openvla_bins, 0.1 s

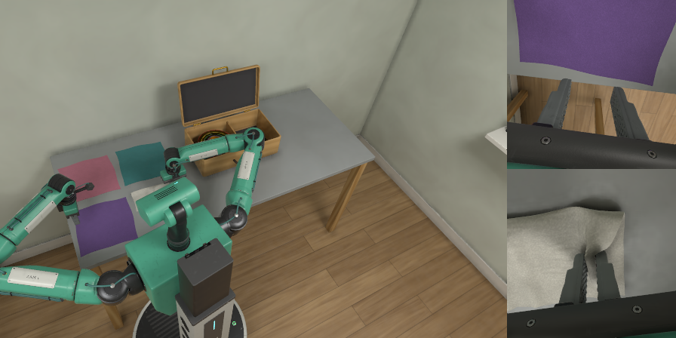R -384 86 1845, -12 66 74, 86 -31 41, 11. L -732 197 1565, -10 65 75, 44 71 -56, 44. Base. Camera 2293, 11 -66 -75

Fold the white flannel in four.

128 128 128 128 128 128 61 128 128 128 128 128 128 103 128 128 128
